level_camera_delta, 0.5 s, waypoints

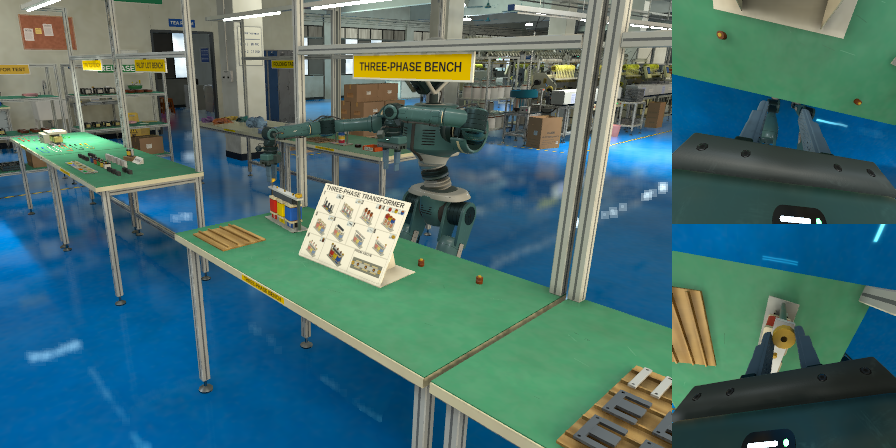R -302 517 2336, 0 100 0, 46 0 89, 30. L 210 382 1925, 0 100 0, -66 0 75, 43. Base. Camera 1506, 0 30 95, 100 0 0

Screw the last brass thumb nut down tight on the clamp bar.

R499511500500500500470 L500500500 B500500500
